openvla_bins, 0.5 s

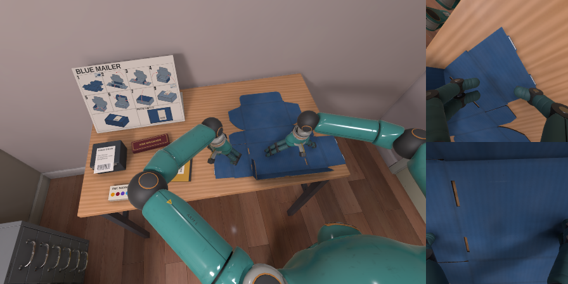R 336 40 993, 3 48 88, -99 12 -3, 126, tips 0 -102 125, 12 103 128, -12 103 128. L 54 63 944, 25 46 85, -84 -34 43, 53, tips 0 35 133, 12 -35 134, -12 -34 134. Base. Camera 880, -5 -52 -85

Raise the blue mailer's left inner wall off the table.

128 128 128 128 128 128 255 128 128 128 128 128 128 128 128 128 112 133 130 109 85 70 107 128 128 128 128 128 128 128 128 128 128 128 128
